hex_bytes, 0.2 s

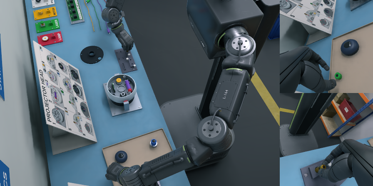R -67 1164 1047, -6 100 5, 78 7 -62, 1, tips 13 29 104, 13 49 105, 5 37 60, -8 34 53, -18 33 48. L -84 1149 377, 0 100 0, 79 0 -62, 13, tips 13 -21 104, 13 -57 105, 5 -37 62, -8 -34 55, -18 -33 50. Base. Camera 1202, 0 83 55, 100 0 0

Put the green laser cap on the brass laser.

735854672800800800FFF8008008008008008008018027E28008007F080A80D7EC800800800800800800D72800800800800800800800800800800800800800800800800800800
